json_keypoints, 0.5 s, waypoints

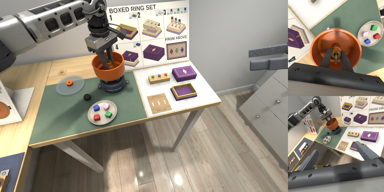R 388 -266 292, 38 80 -46, 80 -54 -28, 110. L 573 156 139, 0 0 -100, -86 51 0, 27. Base. Camera 116 1 483, 62 1 -78, 1 -100 0
{"right": {"points": [342.5, -362.0, 346.8, 336.3, -230.8, 309.8, 439.7, -300.5, 273.2]}, "left": {"points": [572.7, 156.1, 258.8, 552.5, 168.1, 138.8, 592.7, 144.1, 138.8]}, "base": [0.0, 0.0, 0.000]}

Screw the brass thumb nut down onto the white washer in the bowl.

{"right": {"points": [342.4, -362.3, 346.7, 336.2, -231.0, 309.8, 439.6, -300.8, 273.2]}, "left": {"points": [571.4, 155.0, 258.8, 572.6, 165.0, 138.8, 570.8, 145.0, 138.8]}, "base": [-0.1, 0.0, 0.000]}
